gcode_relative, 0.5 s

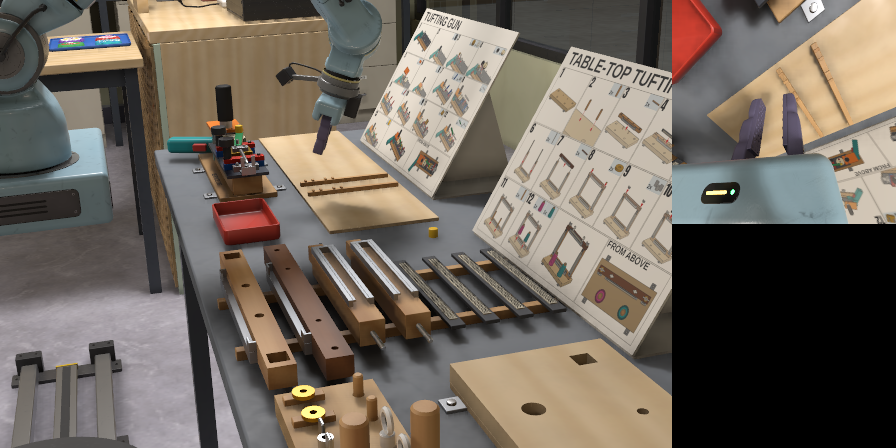R 534 -6 848, -29 13 -95, 39 92 0, 22. Base. Camera 177 -1427 1218, 24 91 -33, 96 -27 -4

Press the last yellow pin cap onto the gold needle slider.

G91 G1 X56.5 Y-124.8 Z-18.3 A-1.4 B-3.2 C4.4 S21.7
